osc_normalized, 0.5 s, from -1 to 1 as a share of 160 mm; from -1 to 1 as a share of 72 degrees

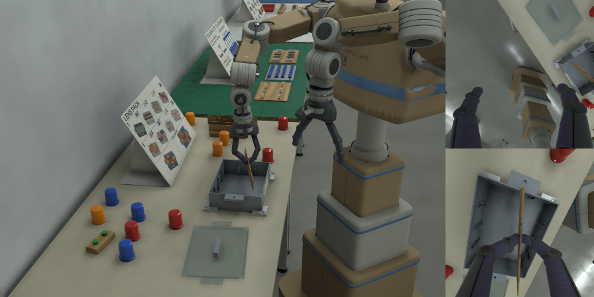R 430 -107 111, -7 3 -100, -93 35 7, 0, tips 0 -6 145, 0 7 145. L 402 249 307, 0 0 -100, 32 -95 0, 126, tips 0 75 146, 0 -74 147. Base. Camera 1103 1223 933, -36 -81 -46, -91 42 -4

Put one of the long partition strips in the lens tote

[0.010, 0.031, 0.002, -0.001, -0.002, -0.009, 0.99, 0.000, 0.000, 0.000, 0.000, 0.000, 0.000, 0.000, 0.000, 0.000, 0.000, 0.000, 0.000, -1.00, 0.000, 0.000, 0.000, 0.000, 0.000, 0.000, 0.000, 0.000, 0.000]
